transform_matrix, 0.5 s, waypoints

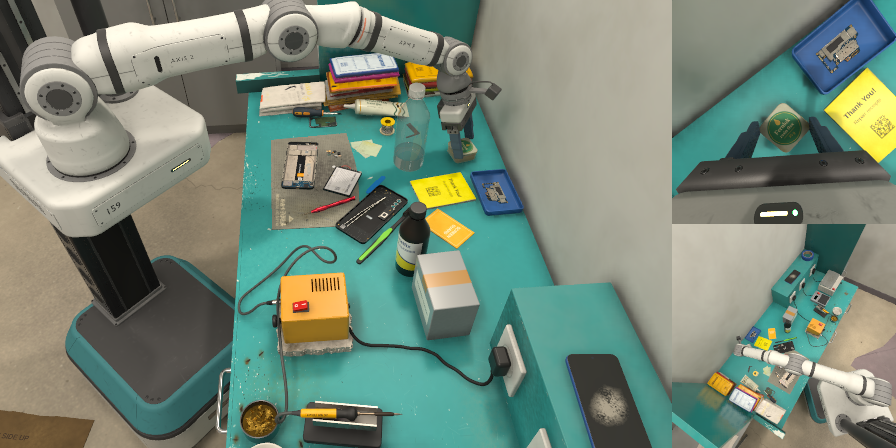R 506 661 36, 28 7 -96, 24 -97 0, 70. Camera 941 -297 869, -44 50 -74, 75 66 0
matrix: 0.928 0.239 0.285 0.506 0.227 -0.971 0.074 0.661 0.294 -0.004 -0.956 0.036; gripper: 0.070

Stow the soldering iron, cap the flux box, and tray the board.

matrix: 0.930 0.239 0.280 0.506 0.228 -0.971 0.070 0.660 0.289 -0.001 -0.957 0.013; gripper: 0.061
